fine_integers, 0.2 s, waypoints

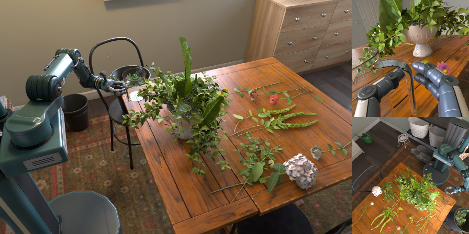R 446 296 111, 72 -69 2, -69 -72 -12, 10, tips 0 -14 122, 10 10 122, -10 11 123. Camera 300 -785 858, 27 70 -66, 93 -36 0
44585,29614,11123,17459,-8285,18603,996,0,-1391,12170,967,952,12225,-967,1138,12254

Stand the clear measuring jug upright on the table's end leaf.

44565,29588,11145,17458,-8286,18600,1002,0,-1354,12149,967,963,12251,-967,1147,12279
